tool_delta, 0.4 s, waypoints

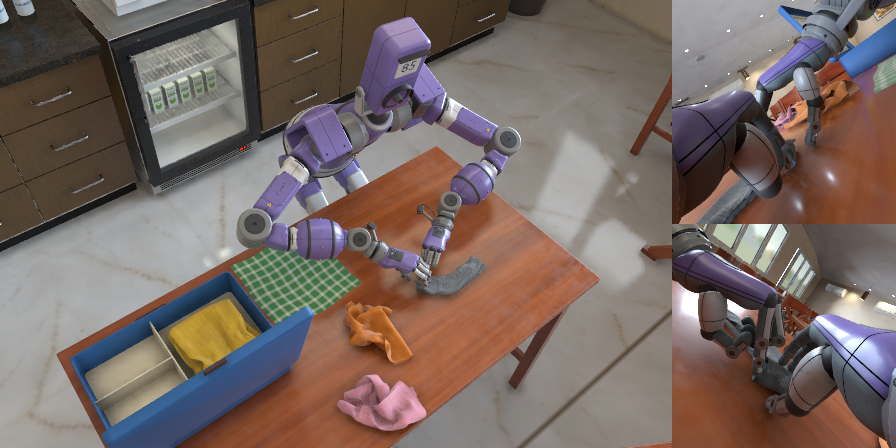R 285 1457 1022, 47 87 -12, 82 -48 -31, 42, tips 15 18 125, 21 75 125, 4 75 125, -12 76 122. L 306 1463 1052, -23 77 -60, 27 64 72, 0, tips 21 -44 80, 17 -48 125, 6 -43 74, -10 -40 66. Base. Camera 1486, 3 77 64, 100 -3 0

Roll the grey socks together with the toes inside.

R501504506499498500474t500514500i500487501m500487500r500486500 Lt500500500i500500500m500500501r500500500
